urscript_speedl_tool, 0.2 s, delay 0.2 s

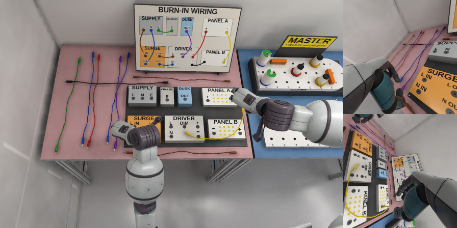R 364 925 481, 32 87 37, -74 -1 67, 33, tips 21 31 153, 33 85 155, 9 83 154. L -123 1097 379, -1 100 -1, 87 1 -49, 10, tips 24 -37 133, 26 -80 136, 9 -54 93. Base. Camera 1201, 7 91 41, 100 -7 0

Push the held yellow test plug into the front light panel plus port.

speedl(in_tool([0.000, 0.000, 0.000, 0.00, 0.00, 0.00]), a=5) # right
rq_move(197) # right
set_thumb([0.000, 0.005, 0.000]) # right
set_index([0.000, -0.003, 0.000]) # right
set_middle([0.005, 0.001, 0.000]) # right
speedl(in_tool([0.143, 0.075, -0.023, 0.01, -0.01, 1.05]), a=5) # left
rq_move(233) # left
set_thumb([0.000, 0.000, 0.000]) # left
set_index([0.000, 0.000, 0.000]) # left
set_middle([0.000, 0.000, 0.000]) # left
set_base([0.000, 0.000, 0.00])
